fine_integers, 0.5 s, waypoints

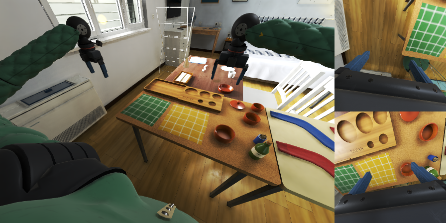R 728 39 254, 0 0 -100, 0 -100 0, 110. L 487 694 240, 0 0 -100, 0 -100 0, 110. Base. Camera 132 45 527, 63 35 -69, 48 -88 0
72820,3934,25379,31388,0,-32,11000,48662,69350,23973,31407,-3,-27,11000,0,0,0

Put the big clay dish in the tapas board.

61741,-3643,12502,30805,-5818,-88,11000,48647,69300,24001,31419,1,-27,11000,3,21,3
